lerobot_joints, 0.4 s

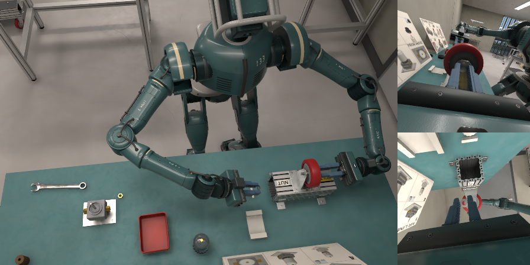R joints 82 49 -87 98 -48 43 117, 496 -54 158, 9 87 -49, -100 6 -8, 18. L joints 61 52 -70 70 -12 81 -100, 497 192 166, -12 -99 3, -99 12 -2, 17. Torso joints 330. Base. Camera 778 -345 1204, -45 14 -88, 25 97 2
{"right_j1.pos": 82.1, "right_j2.pos": 48.6, "right_j3.pos": -87.4, "right_j4.pos": 98.0, "right_j5.pos": -48.4, "right_j6.pos": 42.6, "right_j7.pos": 117.4, "right_grip.pos": 16, "left_j1.pos": 61.3, "left_j2.pos": 52.3, "left_j3.pos": -70.3, "left_j4.pos": 70.3, "left_j5.pos": -12.1, "left_j6.pos": 81.0, "left_j7.pos": -100.4, "left_grip.pos": 16, "t1.pos": 330.2, "forward.pos": 0.0, "left.pos": 0.0, "turn_left.pos": 0.0}

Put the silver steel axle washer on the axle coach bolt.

{"right_j1.pos": 77.7, "right_j2.pos": 36.4, "right_j3.pos": -85.7, "right_j4.pos": 95.6, "right_j5.pos": -45.7, "right_j6.pos": 28.7, "right_j7.pos": 121.9, "right_grip.pos": 14, "left_j1.pos": 61.3, "left_j2.pos": 52.3, "left_j3.pos": -70.3, "left_j4.pos": 70.4, "left_j5.pos": -12.1, "left_j6.pos": 81.0, "left_j7.pos": -100.4, "left_grip.pos": 16, "t1.pos": 330.2, "forward.pos": 0.0, "left.pos": 0.0, "turn_left.pos": 0.0}
